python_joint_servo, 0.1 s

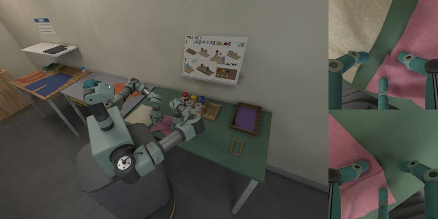R joints 94 -2 -107 86 -115 99 6, 452 51 20, -2 -17 -99, -64 -75 14, 58, tips 0 -37 147, 32 18 147, -32 18 146. L joints 83 52 -95 131 -131 113 39, 336 247 21, -14 10 -99, 99 -6 -14, 56, tips 0 36 147, 31 -18 147, -31 -18 147. Torso joints 273. Base. Camera 104 -582 892, 27 70 -66, 88 -46 -13
right.servo_j([1.642, -0.033, -1.874, 1.495, -1.999, 1.728, 0.103])
right.gripper.move(0.058)
right.move_thumb(0.000, -0.037, 0.147)
right.move_index(0.032, 0.018, 0.147)
right.move_middle(-0.032, 0.018, 0.146)
left.servo_j([1.444, 0.915, -1.650, 2.292, -2.281, 1.972, 0.675])
left.gripper.move(0.056)
left.move_thumb(0.000, 0.036, 0.147)
left.move_index(0.031, -0.018, 0.147)
left.move_middle(-0.031, -0.018, 0.147)
torso.move(0.273)
base.move(0.000, 0.000, 0.000)

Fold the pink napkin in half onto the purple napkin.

right.servo_j([1.638, -0.039, -1.881, 1.488, -1.992, 1.734, 0.091])
right.gripper.move(0.056)
right.move_thumb(0.000, -0.034, 0.147)
right.move_index(0.032, 0.019, 0.147)
right.move_middle(-0.033, 0.018, 0.146)
left.servo_j([1.435, 0.911, -1.653, 2.295, -2.273, 1.974, 0.678])
left.gripper.move(0.053)
left.move_thumb(0.000, 0.032, 0.147)
left.move_index(0.031, -0.018, 0.146)
left.move_middle(-0.032, -0.018, 0.147)
